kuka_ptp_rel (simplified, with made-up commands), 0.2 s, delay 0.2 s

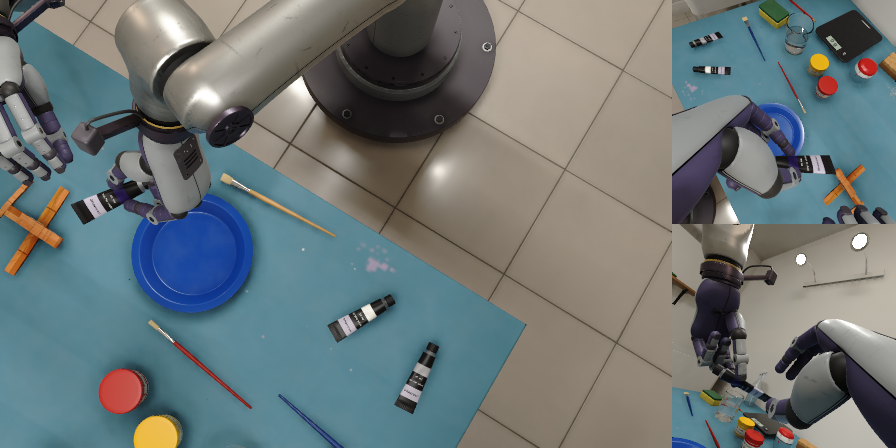R joints 4 68 62 -82 -64 49, 755 -34 963, 34 80 -50, 34 38 86, 35, tips 16 26 137, 25 77 138, 6 77 138, -14 78 134. L joints -12 59 40 151 -62 -66, 735 53 942, 41 -57 -71, -17 -81 56, 0, tips 18 -33 137, 24 -64 138, 6 -32 80, -11 -28 71. Camera 716 345 1683, -13 -10 -99, -61 79 0

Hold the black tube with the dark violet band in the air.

R: PTP_REL {A1 -0.01, A2 0.11, A3 -0.18, A4 -0.03, A5 0.02, A6 0.07}
R: GRIP(34.6)
